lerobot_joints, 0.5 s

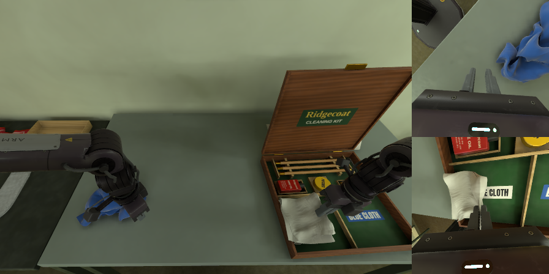R joints 102 80 -124 106 -63 11 -69, 387 -357 96, -3 27 -96, 6 -96 -27, 3. L joints 102 49 -123 120 -65 -5 111, 382 205 102, 0 0 -100, 72 69 0, 20. Torso joints 827. Base. Head 0 46. Camera 136 -1 689, 70 0 -72, 0 -100 0
{"right_j1.pos": 102.4, "right_j2.pos": 80.1, "right_j3.pos": -124.3, "right_j4.pos": 106.2, "right_j5.pos": -62.9, "right_j6.pos": 10.5, "right_j7.pos": -68.6, "right_grip.pos": 3, "left_j1.pos": 101.8, "left_j2.pos": 49.5, "left_j3.pos": -123.5, "left_j4.pos": 120.0, "left_j5.pos": -65.0, "left_j6.pos": -5.4, "left_j7.pos": 111.1, "left_grip.pos": 19, "t1.pos": 826.9, "forward.pos": 0.0, "left.pos": 0.0, "turn_left.pos": 0.0, "pan.pos": 0.1, "tilt.pos": 45.7}

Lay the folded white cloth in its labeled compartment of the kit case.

{"right_j1.pos": 93.1, "right_j2.pos": 77.5, "right_j3.pos": -127.3, "right_j4.pos": 86.7, "right_j5.pos": -52.6, "right_j6.pos": 29.7, "right_j7.pos": -83.0, "right_grip.pos": 0, "left_j1.pos": 101.9, "left_j2.pos": 49.5, "left_j3.pos": -123.4, "left_j4.pos": 120.1, "left_j5.pos": -65.2, "left_j6.pos": -5.2, "left_j7.pos": 111.2, "left_grip.pos": 19, "t1.pos": 825.9, "forward.pos": 0.0, "left.pos": 0.0, "turn_left.pos": 0.0, "pan.pos": -0.1, "tilt.pos": 45.7}
